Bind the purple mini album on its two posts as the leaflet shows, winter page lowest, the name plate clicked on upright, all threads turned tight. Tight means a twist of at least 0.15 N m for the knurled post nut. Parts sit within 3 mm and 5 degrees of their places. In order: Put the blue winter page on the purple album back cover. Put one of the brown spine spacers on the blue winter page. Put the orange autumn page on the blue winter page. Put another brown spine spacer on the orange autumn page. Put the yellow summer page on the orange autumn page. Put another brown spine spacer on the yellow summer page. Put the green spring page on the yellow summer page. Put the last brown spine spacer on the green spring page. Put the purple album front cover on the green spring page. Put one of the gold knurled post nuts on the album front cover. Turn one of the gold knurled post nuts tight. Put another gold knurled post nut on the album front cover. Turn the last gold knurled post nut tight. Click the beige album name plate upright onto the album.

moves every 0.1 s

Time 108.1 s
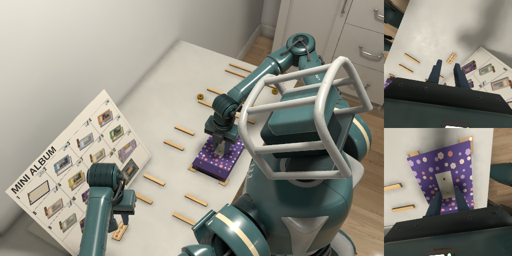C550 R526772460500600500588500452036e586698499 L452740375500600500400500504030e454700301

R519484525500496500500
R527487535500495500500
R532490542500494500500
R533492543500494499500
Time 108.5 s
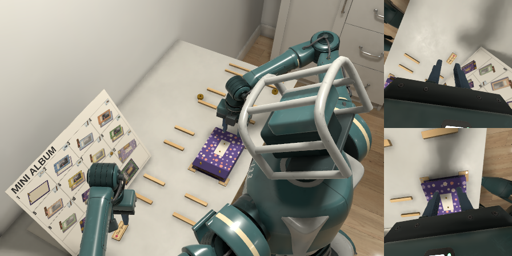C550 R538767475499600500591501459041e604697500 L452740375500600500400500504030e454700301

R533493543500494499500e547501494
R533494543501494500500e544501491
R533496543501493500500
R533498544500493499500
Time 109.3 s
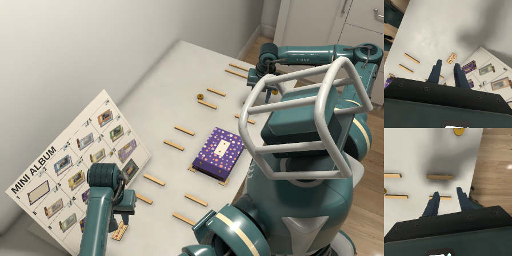C550 R566766512499600500597501477041e637702492 L452740375500600500400500504030e454700301

R534506544500493499500
R533507543500494500500
R532508541501494500500e507500495
R530507539501494499500
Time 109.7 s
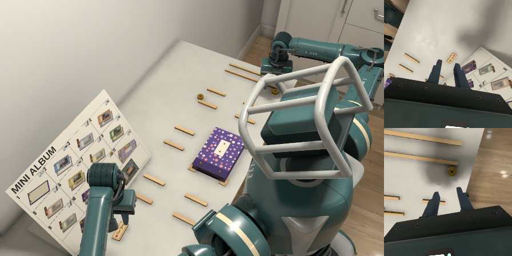C550 R580769530499600500599501486041e642704489 L452740375500600500400500504030e454700301

R522505530501495499500
R515504520
R507502510
hold
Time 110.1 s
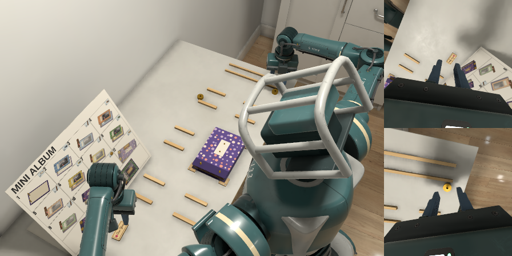C550 R585770537500600500599500489041e642704489 L452740375500600500400500504030e454700301

R500500500500499500500
hold
R500500500
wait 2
R499505499
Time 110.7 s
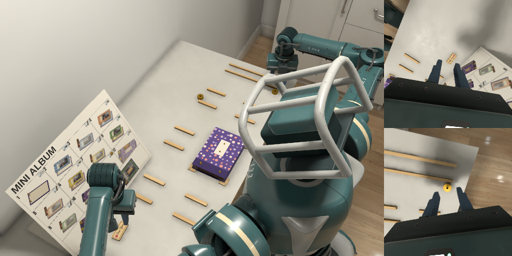C550 R585770537500600500599500490041e642704489 L452740375500600500400500504030e454700301

R499511498500501500500
R498518498
R498521497
R499520498
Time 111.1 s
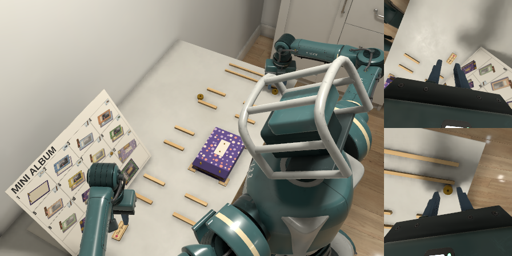C550 R584777536500600500599500489041e641705490 L452740375500600500400500504030e454700301

R500516499
R500510500
R499507500
hold
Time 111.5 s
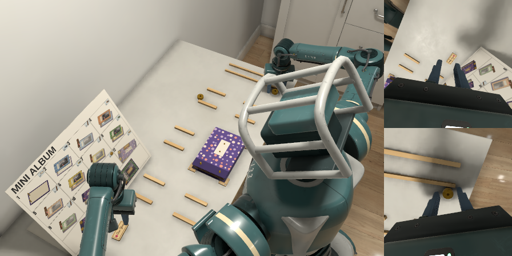C550 R584782536500600500599500489041e640706490 L452740375500600500400500504030e454700301

R500501500
R500500500500500500460
R500500500500500500460
R500500500500500500464
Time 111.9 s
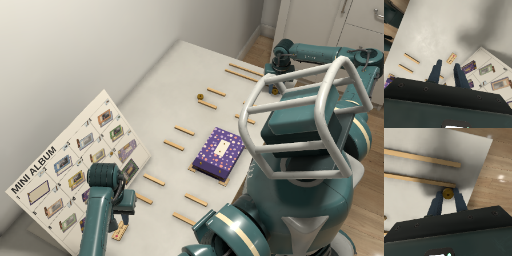C550 R584782536500600500599500489025e640706490 L452740375500600500400500504030e454700301

hold
hold
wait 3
R500494500
R499487499
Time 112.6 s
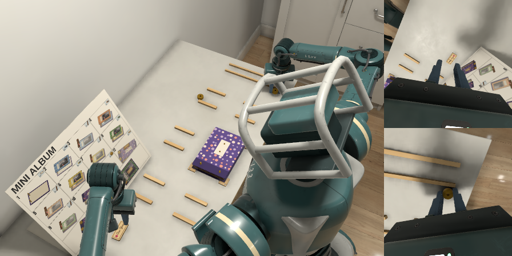C550 R584780536500600500599500489024e640706490 L452740375500600500400500504030e454700301

R496478496500498500500
R492474491500494500500
R483477481500488500500
R474484472500482500500
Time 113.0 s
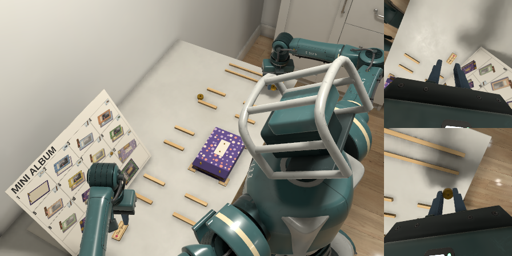C550 R580772532500600500600500498024e641705489 L452740375500600500400500504030e454700301

R468489465500477500500
R465492462499474500500e488491506
R464493459499473500500e482491509
R463493458500472500500e479493510
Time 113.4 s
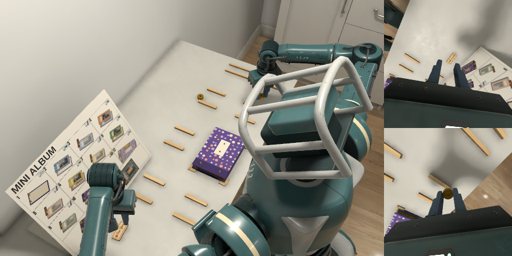C550 R564767514500600500592500539024e636702492 L452740375500600500400500504030e454700301

R462495457499472500500e476494511
R461496457499472500500e470492512
R462497457499472500500e467490511
R461497457500471501500
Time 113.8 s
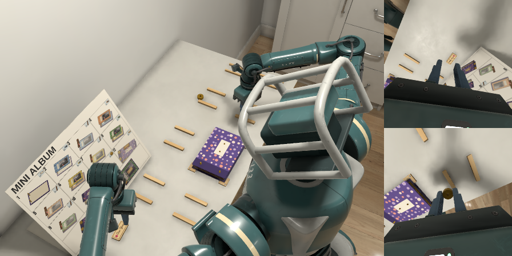C550 R550766498500600500572500569024e624698497 L452740375500600500400500504030e454701301

R462498457500472501500
R461500456499472500500
R461501457499472500500
R462502457499472500500
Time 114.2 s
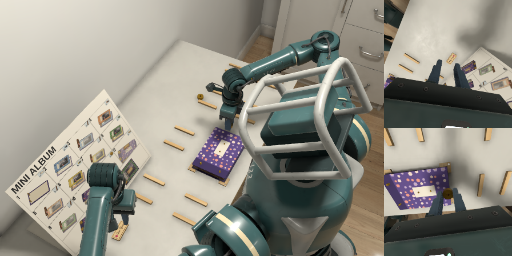C550 R532766477500600500533500594024e604696500 L452740375500600500400500504030e454701302

R462503457500471501500e447496498
R462504457500471501500e446497494
R462505457500472501500e446500490
R462506457499472500500e448504487
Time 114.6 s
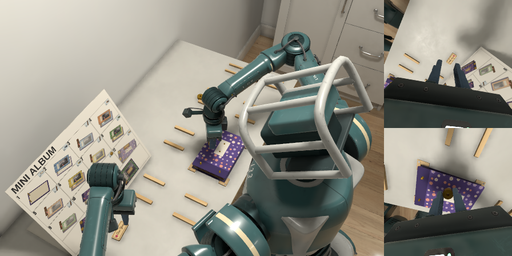C550 R518768461500600500496500600024e581695497 L452740375500600500400500504030e454700301

R463506459500473500500e449506483
R466506462500475501500e455505481
R474504471500481501500
R483502481500488501500
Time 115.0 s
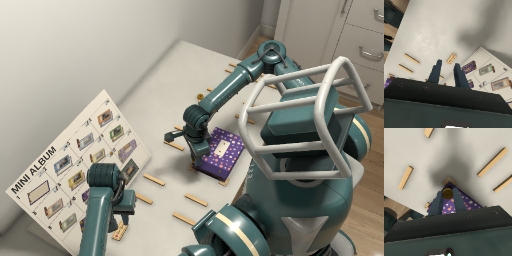C550 R504770444500600500460500591024e562697489 L452740375500600500400500504030e454700301

R492502491500494500500
hold
hold
hold
hold
